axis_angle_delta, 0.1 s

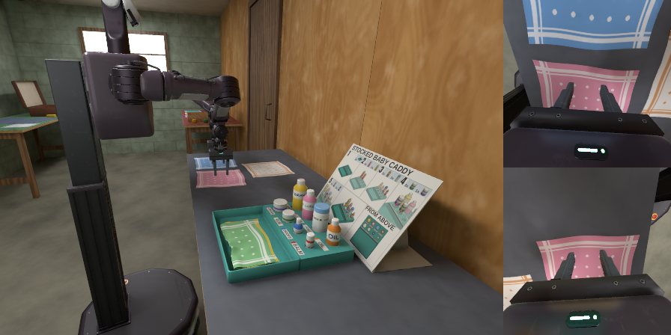R 437 56 67, 0 0 -100, -97 24 0, 47. L 487 247 66, 1 0 -100, 97 -25 1, 50. Base. Camera 49 -1068 493, 42 85 -32, 90 -44 1

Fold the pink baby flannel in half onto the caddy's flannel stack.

right position: 0.1 0.3 -2.6; rotation: 0.64 -0.74 -0.22 0.4; gripper: 5.0
left position: -0.1 0.0 -2.4; rotation: 0.14 -0.84 0.52 0.1
base: 0.0 0.0 0.0
